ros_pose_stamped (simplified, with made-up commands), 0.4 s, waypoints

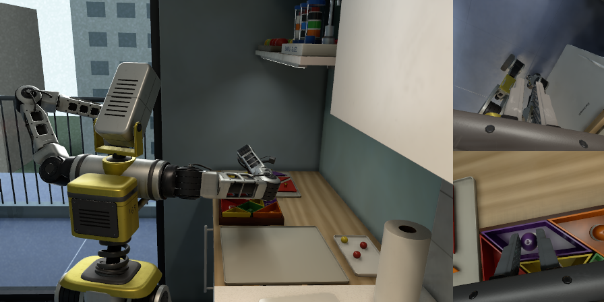R 543 -441 83, 20 -50 -84, -96 -26 -7, 23. L 321 159 220, 0 1 -100, 42 -91 0, 14. Base. Camera -997 -528 697, 95 17 -27, 19 -98 2
right_pose: {position: {x: 0.5425, y: -0.4408, z: 0.0833}, orientation: {x: 0.756, y: -0.592, z: 0.240, w: 0.141}}
right_gripper: {position: 0.0232}
left_pose: {position: {x: 0.3208, y: 0.1594, z: 0.2201}, orientation: {x: -0.977, y: -0.213, z: -0.001, w: 0.003}}
left_gripper: {position: 0.0140}
base: {forward: 0.0000, left: 0.0000, turn_left: 0.000}

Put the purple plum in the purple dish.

right_pose: {position: {x: 0.5439, y: -0.4427, z: 0.0481}, orientation: {x: 0.755, y: -0.596, z: 0.235, w: 0.144}}
right_gripper: {position: 0.0216}
left_pose: {position: {x: 0.3208, y: 0.1594, z: 0.2200}, orientation: {x: -0.977, y: -0.213, z: 0.000, w: 0.002}}
